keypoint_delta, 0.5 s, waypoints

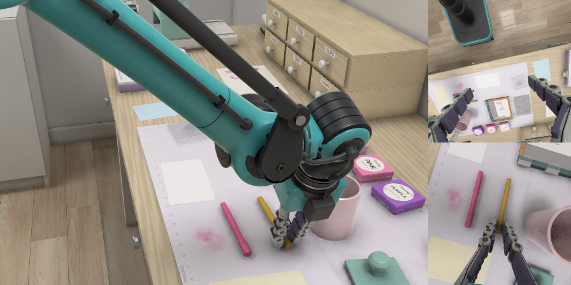R 122 516 591, -10 94 33, 96 0 28, 14. L -147 286 831, 0 100 0, -27 0 96, 116. Camera 1340, 1 51 86, 100 -1 0

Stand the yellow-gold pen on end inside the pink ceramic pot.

R500473504516504497490503489 L500500500500500500500500500
